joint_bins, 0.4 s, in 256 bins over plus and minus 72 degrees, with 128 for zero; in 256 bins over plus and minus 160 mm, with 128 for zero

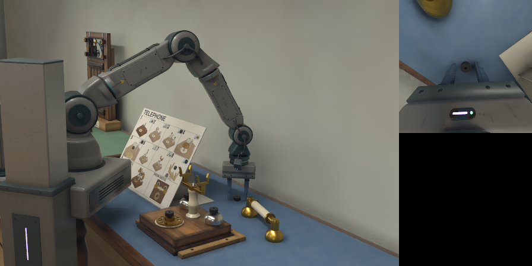R joints 50 55 -7 96 11 30 -76, 368 -435 15, -1 1 -100, -23 97 1, 44. Torso joints 566. Base. Camera -1191 -728 606, 94 26 -23, 27 -96 2

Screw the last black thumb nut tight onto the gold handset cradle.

128 127 128 128 128 129 128 0 128 128 128 128
